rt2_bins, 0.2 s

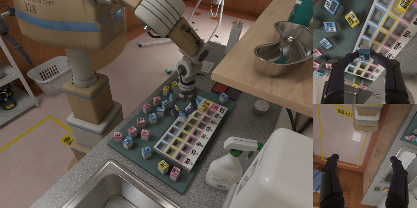R 284 -12 1274, 0 0 -100, 0 100 0, 126, tips 0 -74 146, 0 74 147. L 95 565 1023, -1 0 -100, -24 97 0, 21, tips 0 19 146, 0 -19 146. Base. Camera 671 660 1640, -67 -25 -70, -35 94 1

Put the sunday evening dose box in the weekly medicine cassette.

0 128 128 128 128 128 128 0 128 128 128 128 128 128 170 116 128 127 126 89 242 128 128 128 128 128 128 128 128 128
